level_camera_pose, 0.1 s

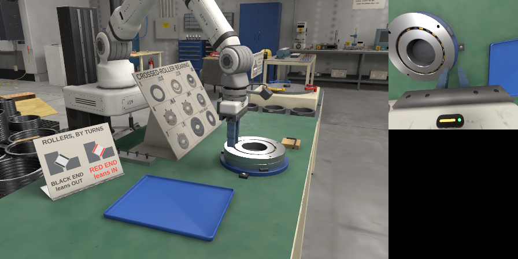R 107 299 800, 0 100 1, -42 0 -91, 22. Base. Camera 389, 0 31 95, 100 1 0
R527575450500600501458500409022 B500500500

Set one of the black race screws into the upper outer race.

R522575450500600500475500403022
